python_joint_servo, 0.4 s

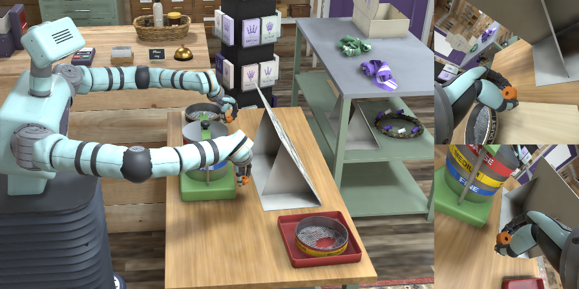R joints 95 49 -80 57 142 -67 -30, 657 -150 906, 0 0 -100, 39 92 0, 26, tips 13 19 104, 17 57 105, 3 58 105. L joints 75 50 -47 80 75 -112 112, 655 276 892, 0 0 -100, -78 -62 0, 26, tips 13 -21 104, 17 -59 105, 3 -59 105. Torso joints 169. Base. Camera 487 -1530 1847, 6 86 -51, 100 -7 -1
right.servo_j([1.667, 0.853, -1.398, 0.996, 2.473, -1.172, -0.518])
right.gripper.move(0.026)
right.move_thumb(0.013, 0.019, 0.104)
right.move_index(0.017, 0.057, 0.105)
right.move_middle(0.003, 0.058, 0.105)
left.servo_j([1.301, 0.867, -0.825, 1.398, 1.303, -1.950, 1.955])
left.gripper.move(0.026)
left.move_thumb(0.013, -0.021, 0.104)
left.move_index(0.017, -0.059, 0.105)
left.move_middle(0.003, -0.059, 0.105)
torso.move(0.169)
base.move(0.000, 0.000, 0.000)

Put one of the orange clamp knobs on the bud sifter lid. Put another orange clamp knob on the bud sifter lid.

right.servo_j([1.743, 0.862, -1.322, 1.049, 2.612, -1.427, -0.561])
right.gripper.move(0.011)
right.move_thumb(0.014, 0.033, 0.100)
right.move_index(0.017, 0.048, 0.103)
right.move_middle(0.003, 0.053, 0.103)
left.servo_j([1.455, 0.862, -0.888, 1.567, 1.646, -2.343, 2.382])
left.gripper.move(0.011)
left.move_thumb(0.015, -0.036, 0.100)
left.move_index(0.017, -0.047, 0.102)
left.move_middle(0.003, -0.054, 0.103)
